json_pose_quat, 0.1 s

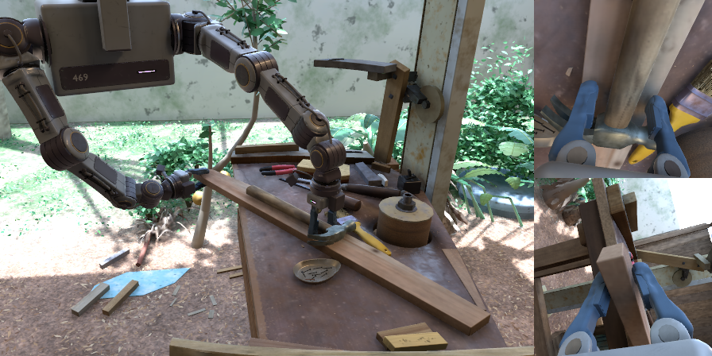R 82 215 10, -22 98 1, 0 0 100, 19. L 515 332 36, -3 3 -100, -21 98 4, 50. Base. Camera 1275 -255 585, -79 45 -41, 49 87 2
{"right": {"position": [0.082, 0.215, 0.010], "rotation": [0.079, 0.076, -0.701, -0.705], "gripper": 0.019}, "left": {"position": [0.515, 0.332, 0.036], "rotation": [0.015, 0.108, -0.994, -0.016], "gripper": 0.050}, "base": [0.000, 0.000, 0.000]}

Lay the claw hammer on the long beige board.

{"right": {"gripper": 0.059}, "left": {"position": [0.514, 0.331, 0.036], "rotation": [0.016, 0.107, -0.994, -0.018]}}
